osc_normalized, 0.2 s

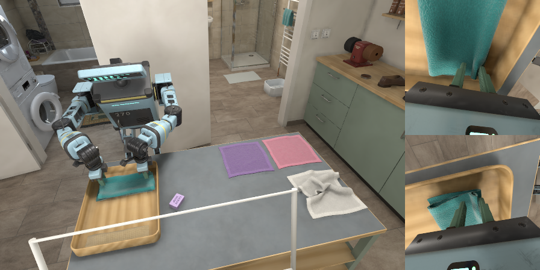R 631 -118 44, -15 -1 -99, -99 -2 15, 30. L 629 97 43, -15 0 -99, -99 -2 15, 30. Base. Camera 1517 269 910, -79 12 -60, 18 98 -4

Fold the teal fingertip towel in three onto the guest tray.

[-0.009, 0.000, 0.005, 0.000, -0.011, 0.000, 0.46, -0.009, -0.002, 0.004, 0.001, -0.010, 0.000, 0.46, 0.000, 0.000, 0.000]
